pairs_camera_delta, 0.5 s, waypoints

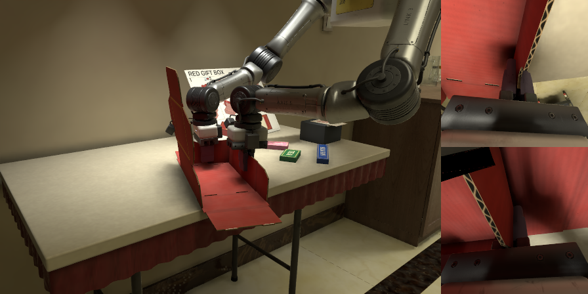R -40 30 1057, 6 96 28, -26 -26 93, 3. L 67 48 934, -3 97 26, 96 -4 26, 3. Base. Camera 338, 1 -96 -27

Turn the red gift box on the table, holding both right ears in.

R: position x=-15 y=+1 z=+6 rotation rx=+0.0 ry=-8.6 rz=-2.4 grip=-3 | L: position x=+4 y=-4 z=+24 rotation rx=+0.5 ry=-8.5 rz=-2.3 grip=-2 | base forward=+0 left=+0 turn_left=+0.0
